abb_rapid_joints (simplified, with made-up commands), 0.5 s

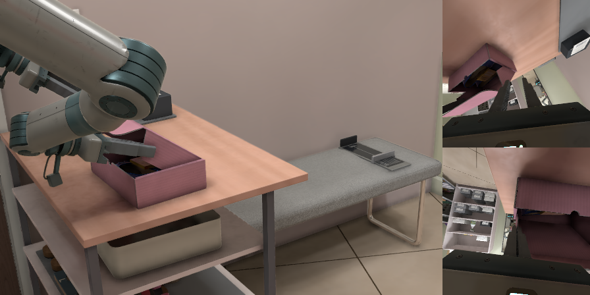R joints 56 9 -125 106 -20 -100 120, 530 32 869, 92 12 -36, -12 99 2, 2. L joints 54 70 -113 135 -23 -62 86, 474 323 925, 78 -10 -61, 30 93 23, 35. Torso joints 851. Base. Camera 178 -1142 1331, 38 85 -36, 90 -42 -5
T_ROB_R: MoveAbsJ [55.9,8.7,-125.1,106.3,-19.8,-100.2,119.6], v10, fine, tool0;
T_ROB_R: g_MoveTo 1.6;
T_ROB_L: MoveAbsJ [54.3,70.2,-112.6,135.4,-22.7,-62.2,85.7], v10, fine, tool0;
T_ROB_L: g_MoveTo 34.5;
Set_torso [850.5];
Set_base [0.0,0.0,0.0];

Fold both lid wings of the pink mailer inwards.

T_ROB_R: MoveAbsJ [55.8,8.7,-125.2,106.1,-20.0,-100.4,119.8], v10, fine, tool0;
T_ROB_R: g_MoveTo 0.2;
T_ROB_L: MoveAbsJ [72.5,71.1,-116.7,136.1,10.0,-51.5,52.7], v150, fine, tool0;
T_ROB_L: g_MoveTo 48.7;
